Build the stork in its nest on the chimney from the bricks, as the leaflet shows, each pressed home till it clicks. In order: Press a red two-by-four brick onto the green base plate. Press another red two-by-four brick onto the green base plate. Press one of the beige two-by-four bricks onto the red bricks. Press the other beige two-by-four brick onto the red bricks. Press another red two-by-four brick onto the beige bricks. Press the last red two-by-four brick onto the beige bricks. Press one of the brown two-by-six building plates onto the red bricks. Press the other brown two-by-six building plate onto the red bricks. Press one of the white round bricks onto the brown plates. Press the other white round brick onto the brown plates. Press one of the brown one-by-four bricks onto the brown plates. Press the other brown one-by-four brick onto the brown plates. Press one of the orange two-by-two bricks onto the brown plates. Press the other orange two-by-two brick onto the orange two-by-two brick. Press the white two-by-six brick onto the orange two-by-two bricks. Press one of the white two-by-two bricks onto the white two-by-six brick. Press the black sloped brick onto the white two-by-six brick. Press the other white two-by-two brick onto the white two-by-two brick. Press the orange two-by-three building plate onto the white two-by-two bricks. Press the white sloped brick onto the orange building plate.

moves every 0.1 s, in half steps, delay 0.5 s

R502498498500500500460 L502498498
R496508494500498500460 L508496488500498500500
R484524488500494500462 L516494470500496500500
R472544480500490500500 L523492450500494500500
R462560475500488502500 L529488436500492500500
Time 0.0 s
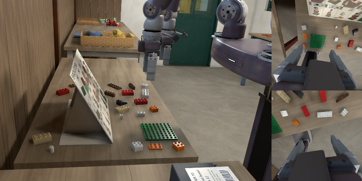C520 R542576569501600499492501600094e559452556 L516566477500600500493500600094e555455458

R454572471502486502500 L535484421500490500500
R449580467502486502500 L541482411500488500500
R447584465500486502500 L542482407500488500500
R445586465500486504500 L542484405498490500500
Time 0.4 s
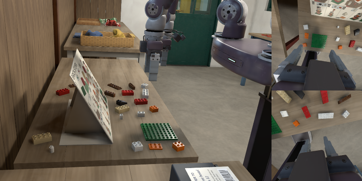C520 R538582567501600499488501599047e554457557 L519565472500600500490500600094e557452455

R449578469500488504500 L542484405498490500500
R458568473500490502500 L542484405498490498500
R472550480500492502500 L542482407498490498500
R484534486 L542482407498490500500
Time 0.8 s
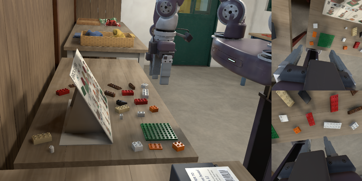C520 R527599561501600500478501598047e540474554 L527562453500600501482499598094e562445444

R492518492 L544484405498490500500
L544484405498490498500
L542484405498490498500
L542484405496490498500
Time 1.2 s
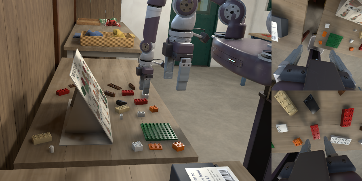C520 R518615555501600500470501595047e532489550 L536558433500600501475499597094e569440432

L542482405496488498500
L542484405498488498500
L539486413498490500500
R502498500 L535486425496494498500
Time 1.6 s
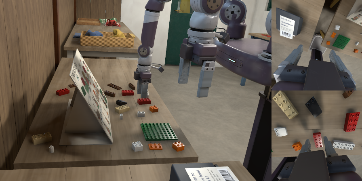C520 R517617555500600500470500595047e531492549 L545555413499600502467498595094e576437422

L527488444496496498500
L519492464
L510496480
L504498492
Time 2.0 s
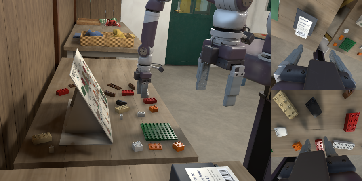C520 R517617554500600500470500595047e531492549 L553552394499600502460498591094e583436413

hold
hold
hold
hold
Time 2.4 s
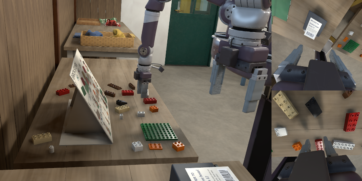C520 R517617555500600500470500595047e531492550 L557550385499600501458499591094e585435411

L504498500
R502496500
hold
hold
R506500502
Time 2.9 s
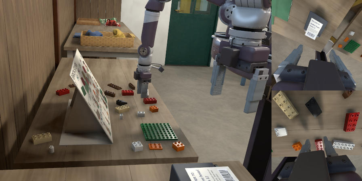C520 R517617555500600500470500595047e531492550 L557550385500600500458500591094e585435410

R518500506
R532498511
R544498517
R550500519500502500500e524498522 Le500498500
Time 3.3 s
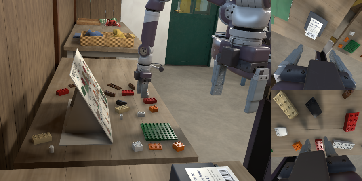C520 R517617555500600500470500595047e531491549 L557550385500600500458500591094e585435410

R540500515e524500516 L502498500
R524498510e522500506 Le502500502
R514498504e512502504
Re502500502
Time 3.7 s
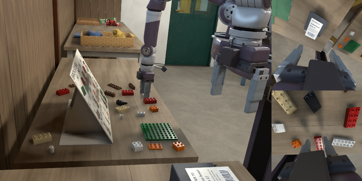C520 R523617557500600500470500595047e533491553 L557550385500600500458500591094e585435410

hold
R500500500
hold
R502498500
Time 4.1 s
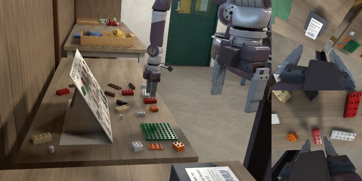C520 R529617559500600500471500596047e538491555 L557550385500600500458500591094e586436411

hold
hold
R502512500
R502526498e504528498 Le500500498
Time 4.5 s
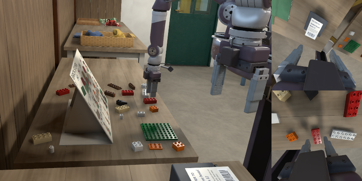C520 R529617559500600500471500596047e538491555 L557550385500600500458500591094e585435410

R502534498e506536498 Le500498500
R502534500
R502524500
R502514500
hold
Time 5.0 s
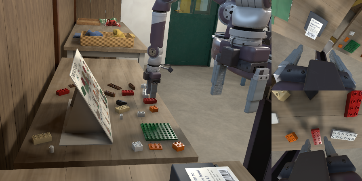C520 R529619559500600500471500596047e538492555 L557550385500600500458500591094e585435410

hold
R502498500
hold
R502498500500500500460
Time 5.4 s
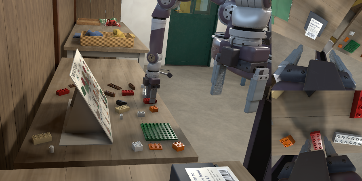C520 R529626559500600500471500596047e538499555 L557550385500600500458500591094e585435410

R502498500500500500460
R502500500500500500469
Re510502496 Le500500500
hold
hold
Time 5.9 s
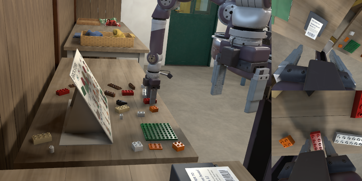C520 R529626559500600500471500596042e538500555 L557550385500600500458500591094e585435410

hold
R502480496
R502460488
R503450466
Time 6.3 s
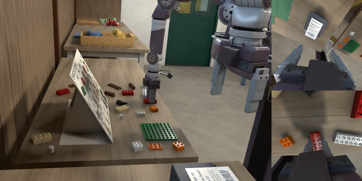C520 R529626559500600500471500596030e539500554 L557550385500600500458500591094e585435410

R507450444498498500500
R511464420498482500500
R512482402498464500500
R510496396500446500500
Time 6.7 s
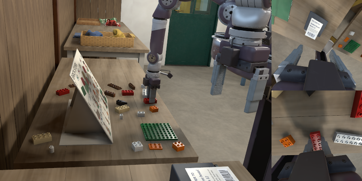C520 R529623558500600500471500596030e539496553 L557550385500600500458500591094e585435410

R510502394500434500500
R510504394498428498500
R508504396498428498500
R508502396498428500500
